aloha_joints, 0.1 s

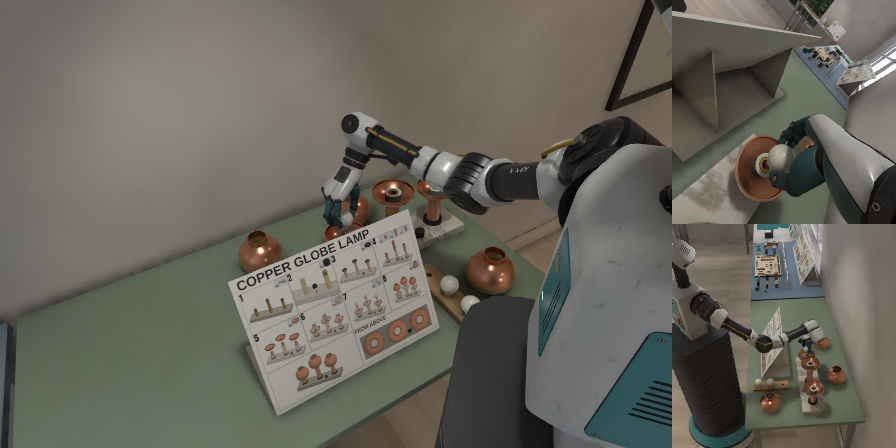R joints 33 41 62 71 -95 -80, 471 -464 168, 0 0 -100, 40 92 0, 37, tips 15 20 124, 24 72 125, 6 72 125, -10 43 56, -22 41 51. Torso joints 454. Base. Camera 159 333 857, 30 -71 -64, -93 -35 -5
[0.572, 0.722, 1.075, 1.245, -1.658, -1.399, 0.38, 0.015, 0.020, 0.124, 0.024, 0.072, 0.125, 0.006, 0.072, 0.125, -0.010, 0.043, 0.056, -0.022, 0.041, 0.051, 0.454, 0.000, 0.000, 0.000]

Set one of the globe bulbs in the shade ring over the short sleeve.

[0.627, 0.689, 0.978, 1.197, -1.696, -1.508, 0.23, 0.017, 0.042, 0.119, 0.023, 0.061, 0.123, 0.006, 0.061, 0.122, -0.010, 0.043, 0.056, -0.021, 0.041, 0.052, 0.454, 0.000, 0.000, 0.000]
